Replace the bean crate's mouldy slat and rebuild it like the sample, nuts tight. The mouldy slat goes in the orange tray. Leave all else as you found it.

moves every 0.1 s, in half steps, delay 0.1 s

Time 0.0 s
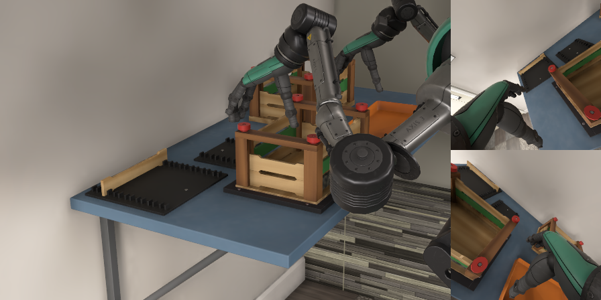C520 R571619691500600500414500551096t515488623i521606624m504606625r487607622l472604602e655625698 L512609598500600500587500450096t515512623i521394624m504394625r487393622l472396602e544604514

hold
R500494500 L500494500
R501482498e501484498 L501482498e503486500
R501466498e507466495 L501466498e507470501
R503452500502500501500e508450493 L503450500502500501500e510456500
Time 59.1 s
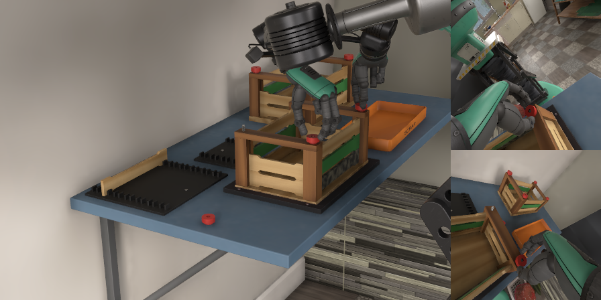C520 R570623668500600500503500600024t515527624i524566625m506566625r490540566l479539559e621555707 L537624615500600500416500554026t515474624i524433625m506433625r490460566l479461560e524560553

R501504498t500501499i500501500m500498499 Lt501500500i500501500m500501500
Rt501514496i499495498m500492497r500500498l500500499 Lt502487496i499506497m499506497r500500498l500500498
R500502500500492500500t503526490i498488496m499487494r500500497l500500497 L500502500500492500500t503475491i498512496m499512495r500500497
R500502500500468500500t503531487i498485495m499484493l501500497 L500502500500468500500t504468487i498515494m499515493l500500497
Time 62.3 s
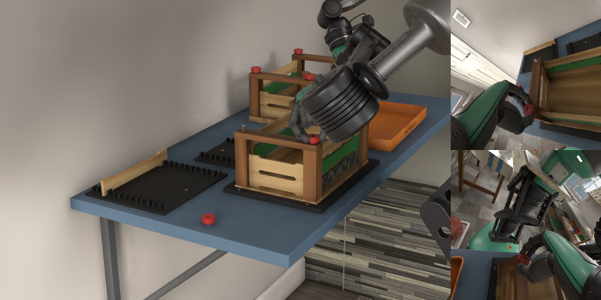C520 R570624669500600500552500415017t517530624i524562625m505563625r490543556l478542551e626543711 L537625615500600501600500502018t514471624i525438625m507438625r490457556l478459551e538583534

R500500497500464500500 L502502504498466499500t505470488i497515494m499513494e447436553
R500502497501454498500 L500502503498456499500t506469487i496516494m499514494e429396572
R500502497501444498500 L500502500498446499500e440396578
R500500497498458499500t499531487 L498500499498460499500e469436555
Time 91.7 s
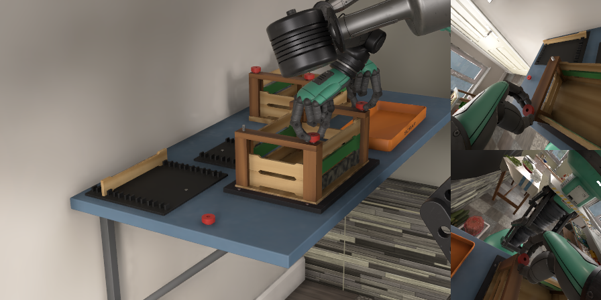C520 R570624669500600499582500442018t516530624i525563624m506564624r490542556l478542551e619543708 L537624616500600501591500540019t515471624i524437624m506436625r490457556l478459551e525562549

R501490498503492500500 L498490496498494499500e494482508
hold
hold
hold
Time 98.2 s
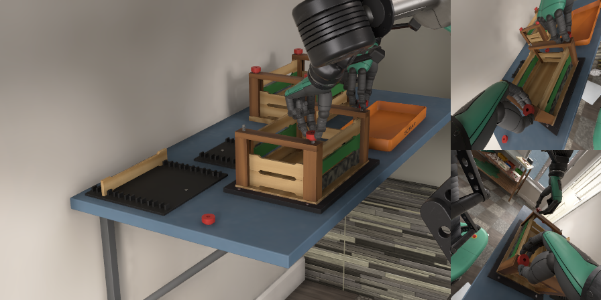C520 R571622669500600500444500417018t514529624i524562626m506562625r490543556l478542551e653538717 L537623615500600500542500409018t516470624i523437625m506436625r490457556l478458551e532548513

Rt504521493i498487496m500491496 Lt499478492i499509497
R500494500t504524492i498486496m500490496 L497494500
R500476500i497486495 L498478499
R502460507500508500500t503523492 L493464492
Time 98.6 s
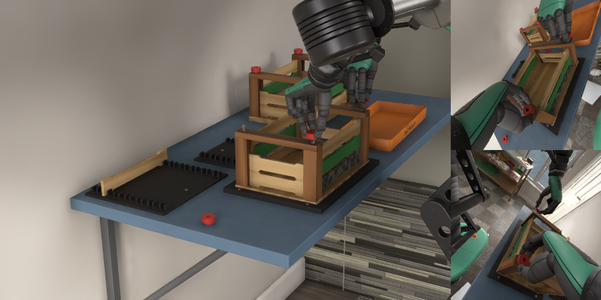C520 R571621669500600500444500417018t515529624i525563626m506562625r490543556l478542551e653538717 L537622615500600500542500409018t515470624i524438625m506436625r490457556l478458551e532548513

R504462527500536500500t502516495i497489496m500494497 L481466467500506500500
R508474548500562500500e571500495 L465474441498510499500t500486496i499504499m500509497r500499500
R511488560501578498500e576510492 L453486421498512499500t500485495i499505498
R511496563501582498500t502519494i498488496m500493497e566512489 L448496412500514500500t500486496i499505499
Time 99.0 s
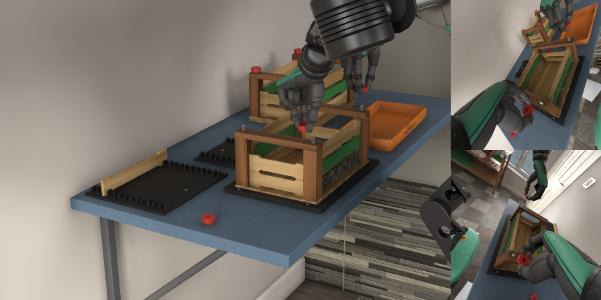C520 R572615676500600500421500438019t515528624i524563626m506562625r490543556l478542551e662537716 L532616607500600500538500407018t514470624i524437625m506435625r490457556l478458551e538544505

R508500563500582500500t503522493i498487496m500492497 L446500410500514500500
R506500559502576501500t503524492i498486495m499491496 L445500412500514500500t501483495m499511496
R505502548501562498500 L447500416498514499500t501486495m499509496
R504500534501544498500i498485495 L451500424498514499500
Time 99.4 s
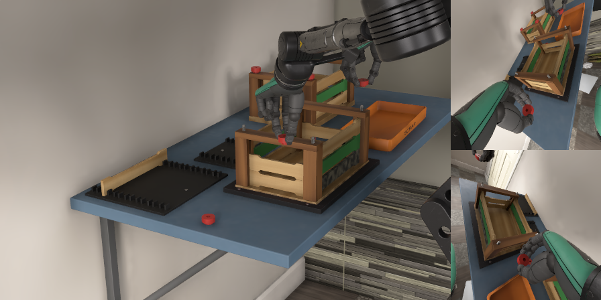C520 R574615689500600500401500490018t516529624i524563626m506562625r490543556l478542551e675539714 L520615588500600500529500404019t514470624i524437625m506435626r490457556l478458551e552542491

R502502517500522500500 L461500440500512500500t501486496
R499500507t502516495i498489496m501494498 L474500459500508500500
L489500478
hold
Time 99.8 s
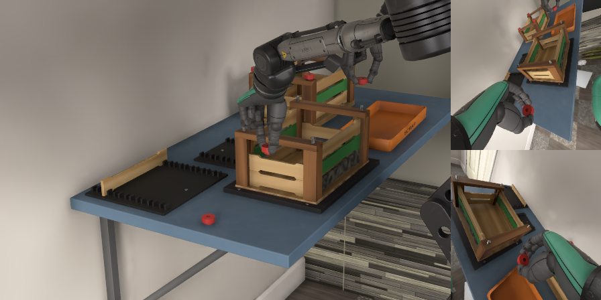C520 R574615692500600500400500504019t516529624i524563626m506562625r490543556l478542551e677540713 L513615576500600500523500403019t514470624i524438625m506435625r490457556l478458551e559540486

L500500500
hold
R501502498
R501508498e500512500 L500508500e499508502
R501520498501500498500e503532500 L500520500e496514502
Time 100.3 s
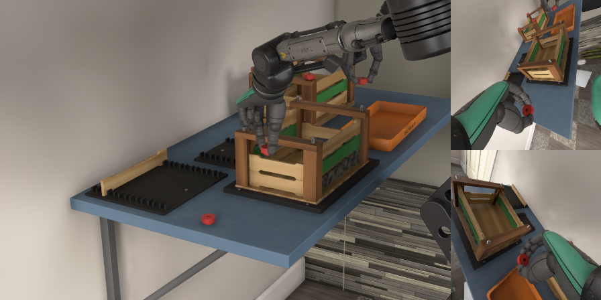C520 R574615692500600500400500504019t516529624i524563626m507562625r490543556l478542551e676540713 L513615576500600500522500403019t514470624i524438625m506435625r490457556l478458551e559540486

R502534501e504552501 L500534500e495524503
R500544500e506560499 L500544503e495532503
R499554502e502564501 L502556501e493538505
R500558500e502562501 L500556500e491536505
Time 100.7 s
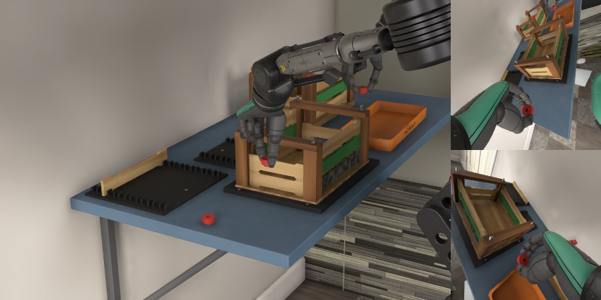C520 R574622692501600500400500504019t516529624i524563626m507562625r490543556l478542551e677549713 L513623576500600500522500403019t514470624i524438625m506435625r490457556l478458551e558545487

R500552500e502554501 L500552500e493534505
R500540500e502546501 L500540500501500498500t502485496e495534503
R500534500e502542501 L500534500e497530503
R501538498498500499500e500544503 L500538500e497530503
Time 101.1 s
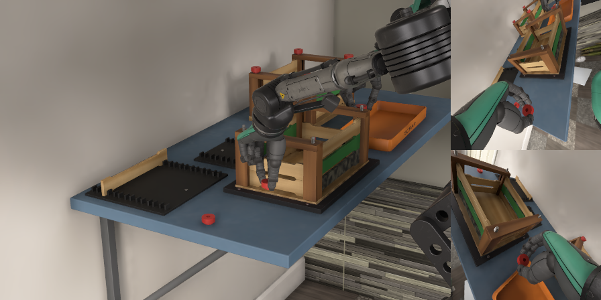C520 R574632692500600500400500504019t516529624i524563626m507562625r490543556l478542551e677561714 L513633576500600500522500403019t514470624i524438625m506435625r490457556l478458551e557552488

R500544500e500548503 L501546498e496532505
R500546500e500548503 L500544500e496534505
R500542500e502546501 L500540500e496530505
R500536500e500542503 L500538500e496528505
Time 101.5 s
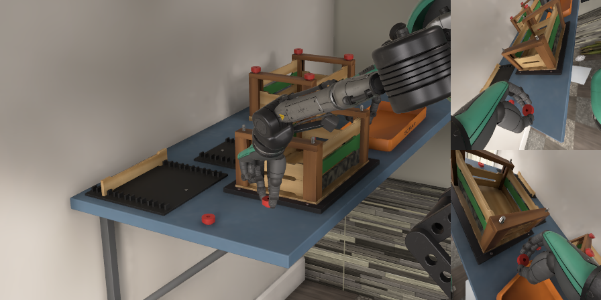C520 R574642692501600499400501504019t516529624i524563626m507562625r490543556l478542551e677570714 L513643576501600500522500403019t515470624i524437625m506435625r490457556l478458551e556559489

R500540500e500542503 L500540500e495528506
R500540500e500542503 L500540500e495526506
R500538500e502538501 L500536500e498522506
R500530500502500501500e502534501 L500530500e499520507
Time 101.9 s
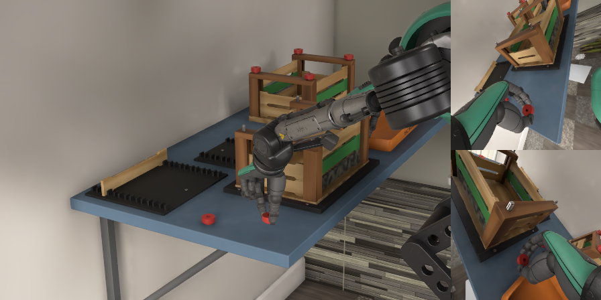C520 R574651692501600499400501504019t516529624i524563626m507562625r490543556l478542551e677579715 L513651576501600500522500403019t515470624i524437625m506435625r490457556l478458551e555565490

R500518500e504528501 L500520500e503514505
L502508501e503504503
R500498500
L501498498
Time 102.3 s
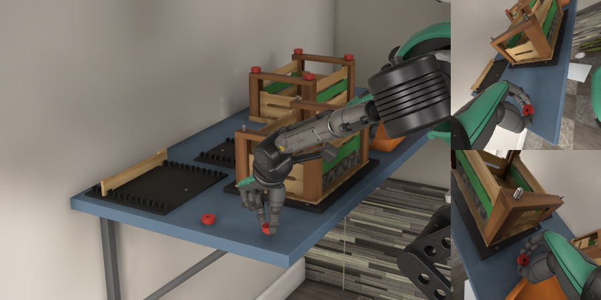C520 R574655692500600500400500504019t516529624i524563626m507562625r490543556l478542551e678585715 L513656576501600500522500403019t515470624i524437625m506435625r490457556l478458551e555568491

L501502498500500500500
hold
R500504500 L500504500
R501512498 L497512500
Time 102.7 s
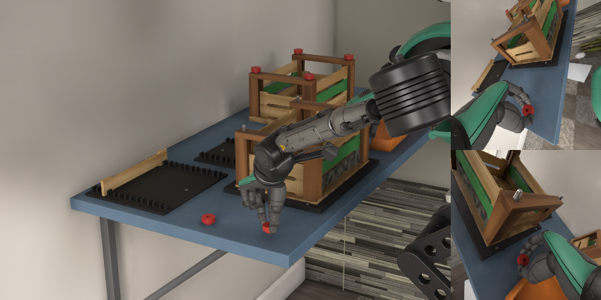C520 R574654692500600500400500504019t516529624i524563626m507562625r490543556l478542551e678585715 L513655576500600500522500403019t515470624i524437625m506435625r490457556l478458551e555567491

R504522498 L496520499
R504526498500502500500 L496524499502498501500
R503522500 L496522499
R501514498 L497512500
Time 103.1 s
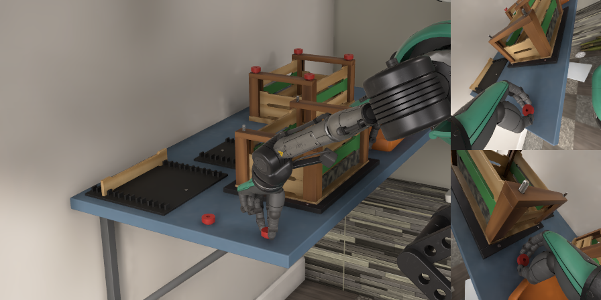C520 R575658691500600500400500504019t516529624i524563626m507562625r490543556l478542551e677586715 L512658576500600500523500403019t515470624i524437625m506435625r490457556l478458551e554569491

Lt501484495i499506498
R501504498500500500500t502519494i498488496 Lt501482494i499508497m500510496
Rt502522493i497487496m499492497 Lt501480493i498509497m500511496
Rt503524492i497485495m499491497 Lt501479492
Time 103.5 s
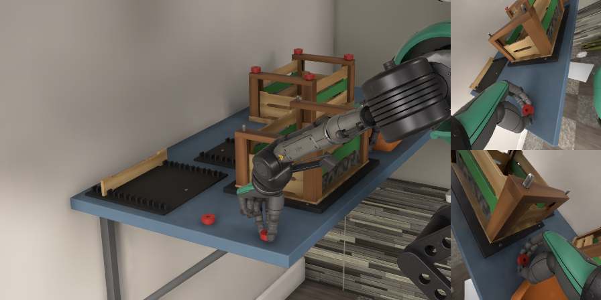C520 R575659691500600500400500505019t516529624i524563625m507562625r490543556l478542551e677586715 L512659576500600501523501403018t515470624i524438625m506435625r490457556l478458551e553569491

Rt502519494i498488496m500493497 Lt501483495i499507498m500509497
Rt501507498i500495499m501497499 Lt500494498i500503499m500504499
R499502502t500499500i501500500m501501500 L498502499t500501500i501500500m500499500
Rt500499500i500501500m500502500 Lt500501500i500499500
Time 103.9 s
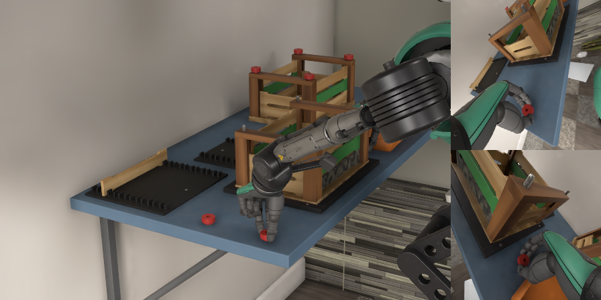C520 R575659691500600500400500505019t515528624i524563625m506562625r490543556l478542551e677586715 L512659576500600501523501403018t515470624i524438625m506435625r490457556l478458551e553569491

R500502500t500499500i500503500m500502500 Lt500502500i500498500m500498500
Rt500499500i500503500m500503500 L500500500t500502500i500497500m500498500
R500498500t500496500i500507500m500506500r500500501l500500501 L502496501t500505500i500494500m500495500r500501501l500500501
R500484500t500489500i500515500m500512500r500498504l500498504 L502480501t500511500i500489500m500490500r500502504l500502504
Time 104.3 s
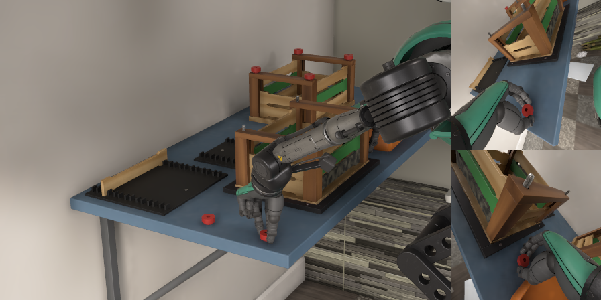C520 R575659691500600500400500505024t515526624i524564625m507565625r490543556l478542551e677586715 L511660576500600501523501403023t515472624i524436625m506433625r490457556l478458551e553569491

R500464500500498500500t500485500i499519499m500516500r500499503l500499503 L500460500499502502500t500515500i500484500m500485500r500501503l500501503
R502436501500486500500i499514500m500513500r500498506l501498505 L500430497499506502500t500513500i500487500r500502506l501501504
R501416498500474500500i499506500l501500503 L501406498500512500500r500501504
R500398500499472502500r500500504l500500503 L502390501498518499500i499497500r500500504l501502504
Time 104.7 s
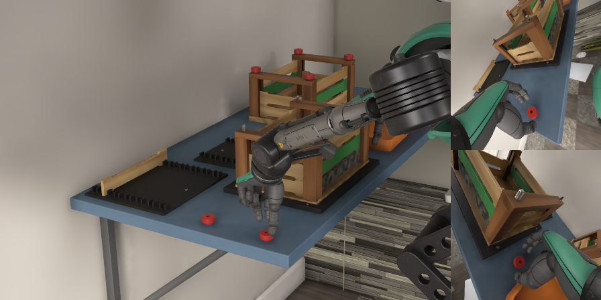C520 R575652691500600500400500501054t515513624i524583625m507580625r490541560l478540555e679583714 L511651576499600500521500402052t515486624i524420625m506419625r490459560l478459554e557566490

R498392499500476500500i500499500r500500502l500500502 L502386504498522499500r500499503
R490394497500472500500r500500502 L503394528500530500500r500500502l501501503
R480404489498464499500r500500502l501500501 L508410560501538498500r500500502
R464432481498454499500r500500502l501500501 L511446591500542497500r500501501
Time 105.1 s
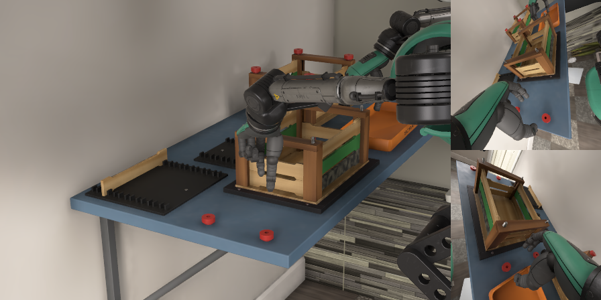C520 R574630691499600501402500481058t515510624i523583625m507583625r490540564l478540558e681580713 L512628578499600500506500400058t514490624i523417625m506417625r490459564l479461558e560565489

R450466475498446499500 L512478610498542499500r500501501l500500501
R445490473498440499500 L514496619500540500500
R443498472499440502500l500499501 L516498621500540500500
R447500473499444502500 L517498616500538500500e404584623
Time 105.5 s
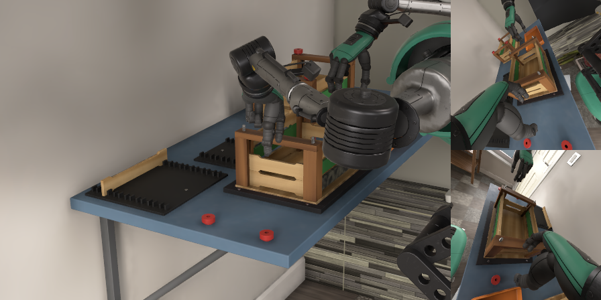C520 R565621686500600500415500447058t515510624i523583625m507583625r490540566l479540559e665587720 L515621600500600500475500403058t514490624i523417625m506417625r490460566l479461559e537584501

R452500474500448500500e403540506 L517500609502536501500
R462504480500460500500 L515504587502530501500
R473508486500472500500 L511508560502520501500
R486504492500486503500 L506504531502510501500
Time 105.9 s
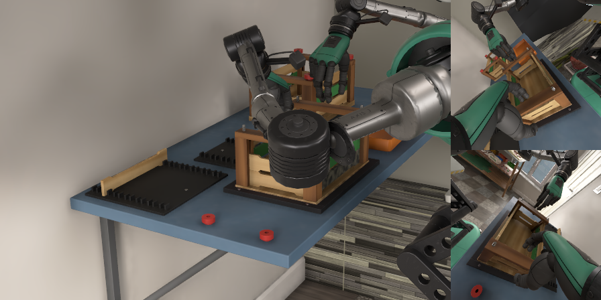C520 R555621681500600500440500420058t515510624i523583625m507583625r490540566l478539560e645595722 L518622622500600499451499413058t515490624i523417625m506417625r490460566l479461560e521598526

L505500509
R501500498500500500500
hold
hold
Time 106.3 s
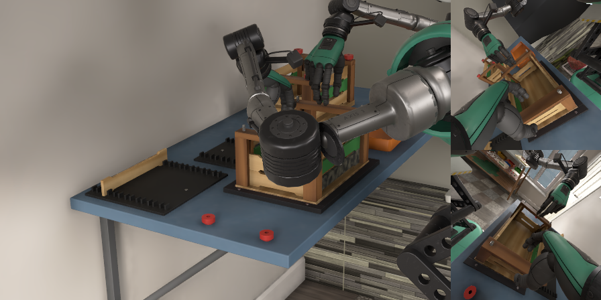C520 R553622680499600500446500416058t515510624i523583625m507583625r490540566l478539560e642596721 L519622626499600500447500415058t515490624i523417625m506417625r490460566l479461560e519599530

R499512502t500503500i500498500m500498500 L499512502t500497500i500503500m500502500
R500524500500502500500t500509500i500492500m500492500 L502524501t500491500i500508500m500508500
R502530501t500513500i500488500m500488500 L503528503t500487500i500512500m500512500
R502524501t500512500i500488500m500488500 L503524503t500488500i500511500m500512500
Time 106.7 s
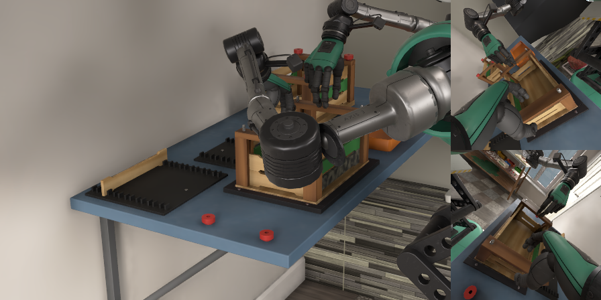C520 R553624680500600500445500416053t515513624i523581625m507580625r490540566l478539560e642597721 L519625626499600500447500415052t515487624i523420625m506419625r490460566l479461560e519600530

R500514500t500510500i500488500m500489500 L502514501t500490500i500511500m500512500
Rt500508500i500495500m500495500 Lt500492500i500503500m500505500
R500500500t500502500i500495500m500495500 L500500500t500498500i500504500m500505500
Ri500498499m499499499 Lt501500500i500501500m500502499
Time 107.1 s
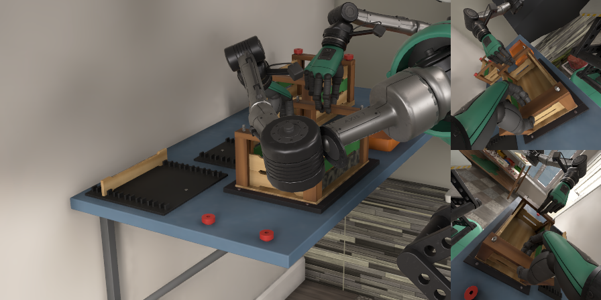C520 R553628680500600500445500416027t515525624i524567626m507567625r490540566l478539560e643598721 L519628627499600500447500415027t515474624i524432625m506432626r490460566l479461560e520601529

R500500500t501507498i499495499m499495498r500500498l501501498 Lt501493498i500504499m500505498r500500498l500499498
Rt501514496i499493498m499493497r500500497 L500498500t502486496i499507498m500508497r500500497l501500497
R500494500t502515496i499492498m500492498l501501497 L500494500t501485496i499508498m500508497l501500497
R500488500t502516496i499491498m500491498r500500497l501500497 L500488500t501485496i499509498m500510497r500500497l501499497
R500480500m500491497r500500497 L501482498r500500497l501500497
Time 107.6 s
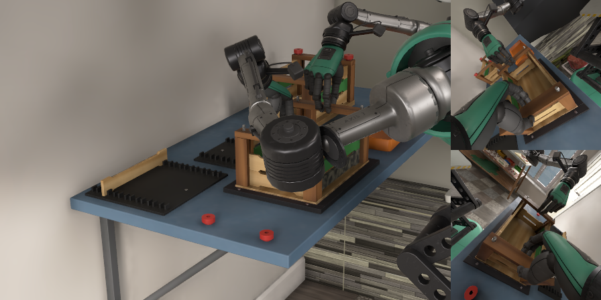C520 R553627680500600500445500416025t515527624i524566625m506567625r490540563l479540557e643598721 L519628627499600500447500415025t515473624i524433625m506433625r490460563l479461557e520601530

R500474500t501515496l500500498 L501474498l500500498
R500464500r500500497l500500498 L501462498r500500497l500500498
R497456503500504500500 L498454493
R479458519500520500500r500501497l500501498 L479458465r500499497l500499498
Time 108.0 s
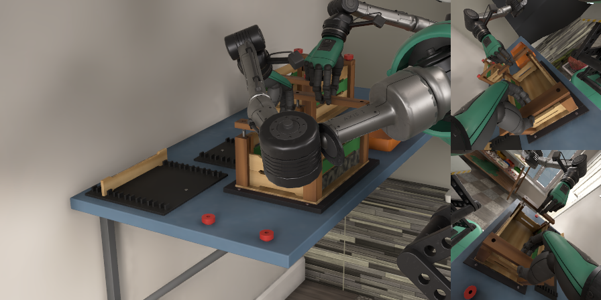C520 R553621680500600500445500417025t515526624i523566625m506566625r490540560l479540554e642597721 L519621627499600500448500415025t515473624i524434625m506434625r490460560l479460554e519600530

R457468537500538500500 L460472432e516474451
R439484551502552501500 L445488409e527472432
R429498559503558500500i499493498r500501498l500501498 L441504404t501484496r500499499l500499499e535474428
R427504565501562498500 L447536416
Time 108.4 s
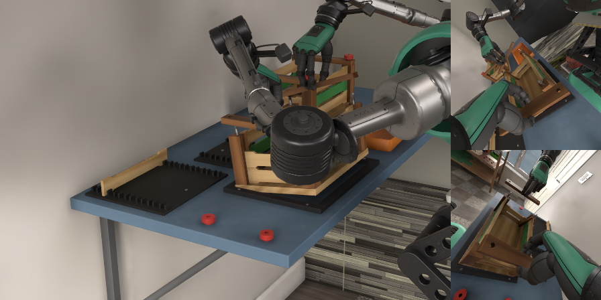C520 R544615687500600499424499435026t514525624i523564625m507569626r490541558l478541553e639594721 L511616612499600501448500415025t515474624i524434625m506434625r490459557l479460552e522595522

R429502566502562501500 L457566435498502499500
R432506566503564500500t507517496i499496499r500501499 L476594463i499507498r499499499l500499499
R432506568503564500500e465488495 L490608487
R433508570503564500500t510518496m497484495 L497612500
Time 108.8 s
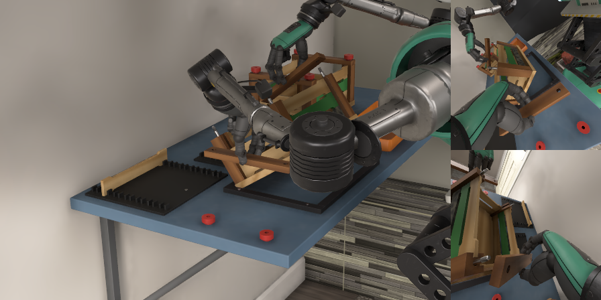C520 R529615699499600499404499472030t510524624i524566625m509573627r490542556l478541551e632593721 L503632599500600500447500415025t515474624i524434625m506434625r490458557l478458551e529593511

R433508570504564498500i499491498m497482494r499501500 L499608504500500500500
R433506561503562497500t501511497i499492498m499492498 L502586504
R431500557503562500500t498504499 L500560500
R433500554503560500500t496488504i501506502m501508504r500498507l501498506 L501532498
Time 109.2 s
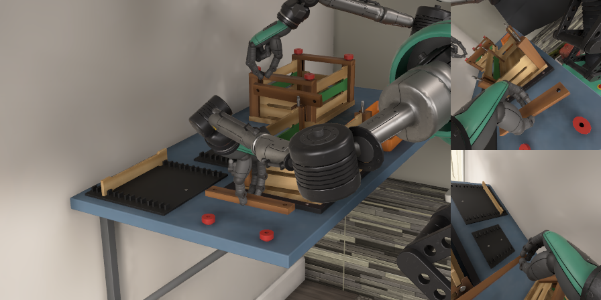C520 R516616713501600499401501516000t518542620i523558623m506556622r490543556l478542551e622591719 L503652600500600500447500415025t515474624i524434625m506434625r490458556l478458551e530598511

R458500536503540500500
hold
R499502504t500495501
R502500501502500501500r500500502l500500502
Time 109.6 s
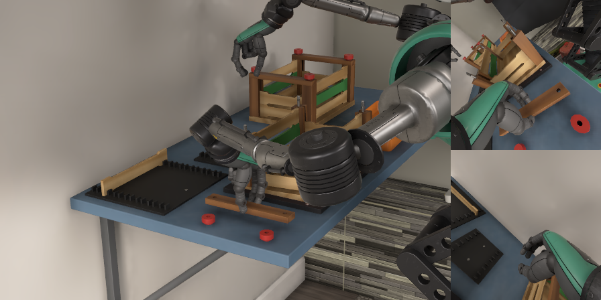C520 R508616719500600500407501538018t515530624i524564625m506564625r490541563l479539557e613589715 L503655600500600500447500415025t515474624i524434625m506434625r490458556l478458551e530599511

Rr500500502 L500498500
Rr500500502l500500502
L500504500
Rr500499501 L500516500
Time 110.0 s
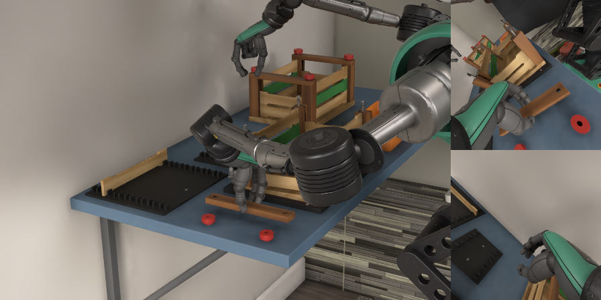C520 R508616719500600500407500538020t515529624i524564625m506564625r490541565l478539559e613590715 L503655600500600500447500415025t515474624i524434625m506434625r490458556l478458551e530599511

L503526500
L503526500
L500518500
hold
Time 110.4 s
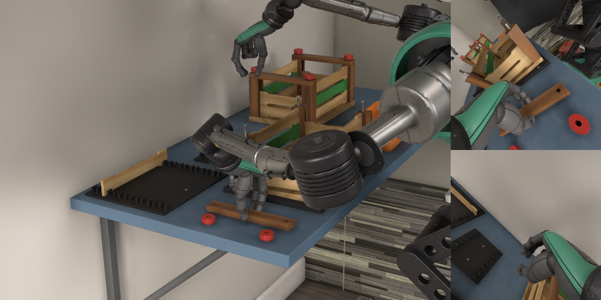C520 R508616719500600500407500538020t515529624i524564625m506564625r490540566l478539559e613590715 L503660600500600500447500415025t515474624i524434625m506434625r490458556l478458551e530601511

L500504500
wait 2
L500502497t501489497i499505499m500505498r500499500
L500500497t500498500i500501500m500501500r500499500
Lt500501500i500499500m500499500r500501500
Lt500501500i500499500m500499500r500501500
Lt500502500i500498500m500498500
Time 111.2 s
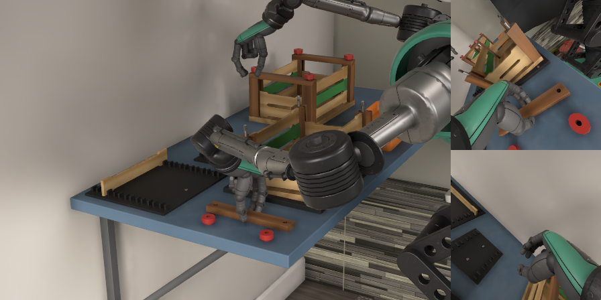C520 R508616719500600500407500538020t515529624i524564625m506564625r490540566l478539559e613590715 L503660600500600500447500415028t515475624i524433625m507433626r490458556l478458551e530601511

L500496500t500502500i500497500m500497500
L500480500t500507500i500493500m500492500r500501502l500501501
L500458500500498500500i500493500m500492500r500501506l501503503
L500428500500488500500l500501504
L503406500500476500500i500497500l500501503
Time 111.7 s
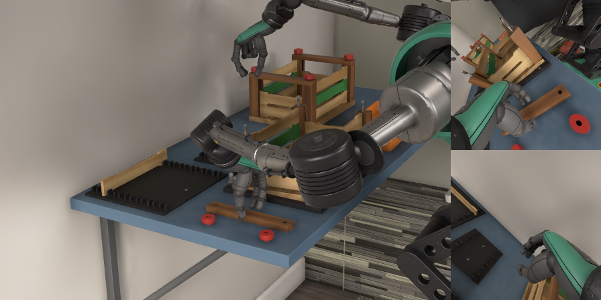C520 R508616719500600500407500538020t515529624i524564625m506564625r490540566l478539559e613590715 L503656600500600500447500415040t515481624i524427625m507426626r490459558l478459552e530600511

L503390500500466500500r500500502l501501505
L505386504500458500500r500500502
L515394520500450500500r500500502l501501504
L529412541500444500500r500500502
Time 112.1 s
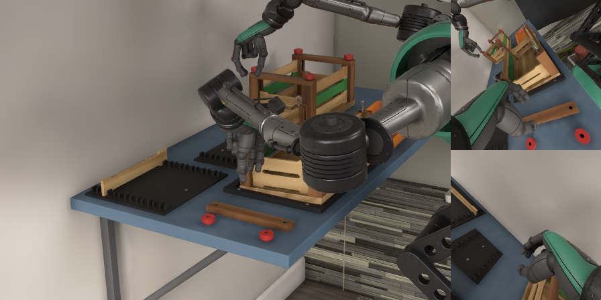C520 R508616719500600500407500538020t515529624i524564625m506564625r490540566l478539559e613590715 L503637600499600500464500407044t515483624i524424625m507423626r490460563l478461557e533591506

L547446566503442500500r500500502
L559474586504440501500
L566492597504442501500e454536563
L566498600504442501500
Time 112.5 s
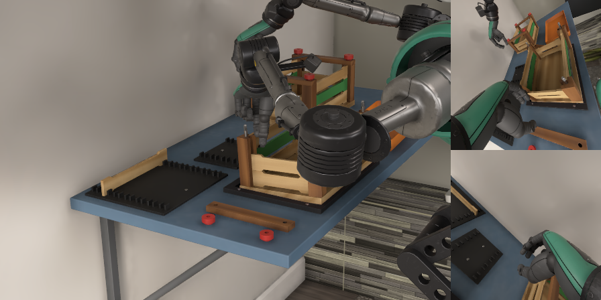C520 R509616719500600500407500538020t515529624i524564625m506564625r490540566l478539559e613590715 L512622613499600500509501400045t515483624i524424625m507423626r490460565l479461559e530591509

L570498598506442502500
L576498594506440502500
L584498583506438502500
L593500570506438502500e473522674
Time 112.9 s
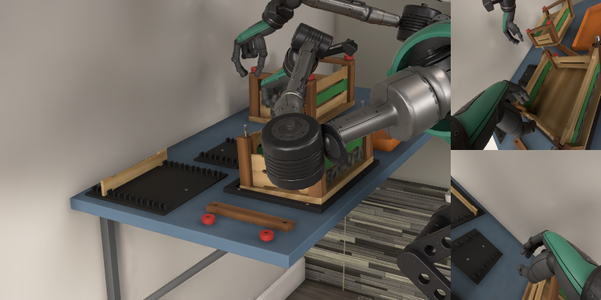C520 R508616719500600500407500538020t515529624i524564625m506564625r490540566l478539559e613590715 L527622633497600502548504412045t515483624i524424625m507423626r490460566l479461560e519601533

L599500539506442502500e484490657
L599504511503450503500e494464631
L576512495502464501500e500460592
L549518493502478501500e500458557
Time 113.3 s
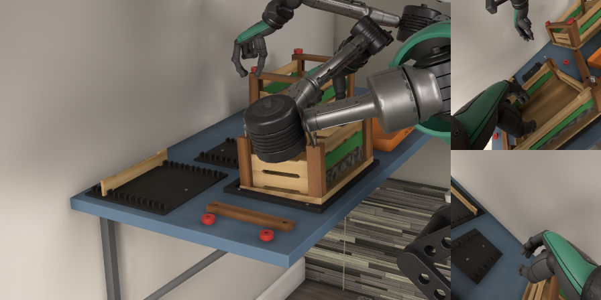C520 R508616719500600500407500538020t515529624i524564625m506564625r490540566l478539559e613590715 L547622643494600504579508439045t515483624i524424625m507423626r490460566l479461560e515601565

L524514496500490500500e498472524
Le499488507
L500500500
hold
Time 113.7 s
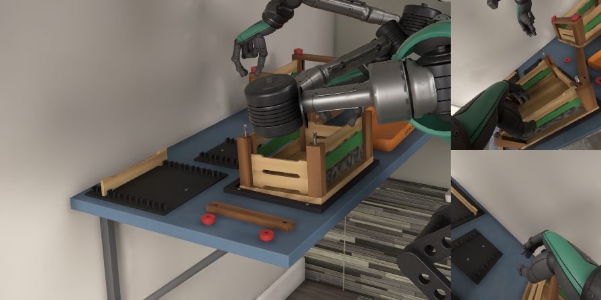C520 R508616719500600500407500538020t515529624i524564625m506564625r490540566l478539559e614589715 L554624642492600504585509447045t515483624i524424625m507423626r490460566l479461560e515594573

L500502500t500497500i500502500m500503500
L500512500t500492500i500508500m500509500e498496496
L503522500t501498500i500501500m500502500e498492496
L503528500t501490498i500505499m500505498r500500499l500499499e495486496
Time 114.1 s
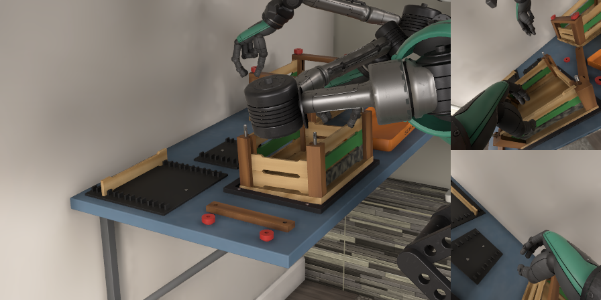C520 R508616719500600500407500538020t515529624i524564625m506564625r490540566l478539559e613590715 L554625642493600504585508447039t515480624i524426625m507427626r490460566l479461560e515595572

L502528501t500497500i500503500m500504500r500500501l500499500e495480496
L497524503e497480497
L495514506t500499501i500503501m500504501r500500501l500500501e497482497
L493508505t500499500m500501500e498482499
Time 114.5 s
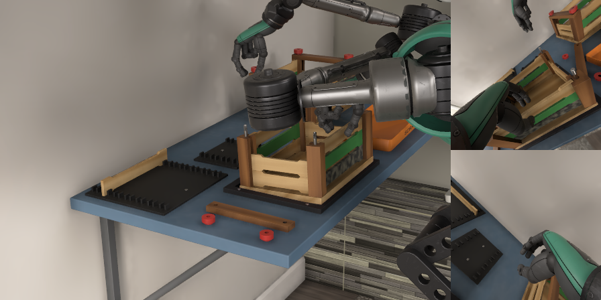C520 R508616719500600500407500538020t515529624i524564625m506564625r490540566l478539559e613590715 L554631642492600504584509447028t515475624i524431625m507432625r490460566l479461559e514591572

L491502505t501490498i499505499m499505498r500500498l500500499e497480495
L489500507t500499500i500502500m500501500r500500499l501500500e497480495
L489498507t500495499i500504499m500503499l501500499e497482495
L488500506t501486496i500506498m500506498r500500498l501500498e498488496
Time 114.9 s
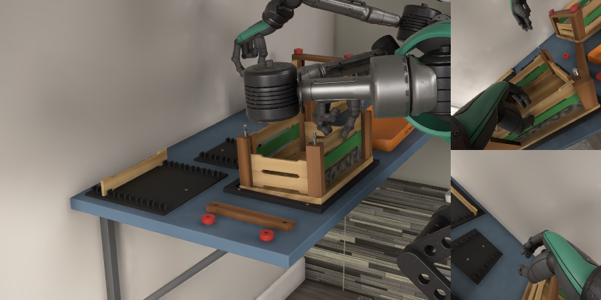C520 R508616719500600500407500538020t515529624i524564625m506564625r490540566l478539559e613590715 L552632644493600504584508447022t515473624i523435625m506436624r490460565l478461559e514587571

L487500507t502478493i499510497m499509496r500500497
L487500507t500499500i500497501m500497501r500500501l500500501
L488496508
L488498508t499503502r500500502
